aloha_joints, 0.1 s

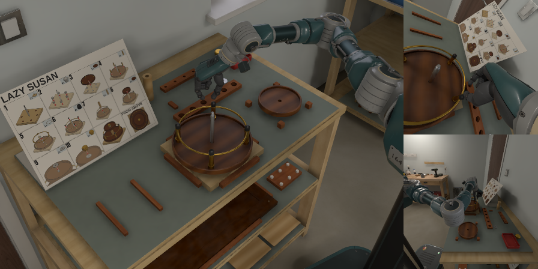R joints 107 113 -95 115 -108 68 -154, 369 -525 165, 1 -1 -100, 93 -38 2, 8, tips 15 30 123, 16 63 125, 7 43 74, -10 40 65, -21 39 59. Torso joints 648. Base. Camera 883 426 1066, -33 -63 -70, -89 46 0
[1.863, 1.975, -1.661, 2.014, -1.887, 1.182, -2.688, 0.09, 0.015, 0.030, 0.123, 0.016, 0.063, 0.125, 0.007, 0.043, 0.074, -0.010, 0.040, 0.065, -0.021, 0.039, 0.059, 0.648, 0.000, 0.000, 0.000]

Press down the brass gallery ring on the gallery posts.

[1.875, 2.044, -1.655, 2.163, -1.833, 1.193, -2.747, 0.09, 0.015, 0.031, 0.123, 0.016, 0.061, 0.124, 0.006, 0.043, 0.074, -0.010, 0.040, 0.066, -0.021, 0.039, 0.059, 0.649, 0.000, 0.000, 0.000]
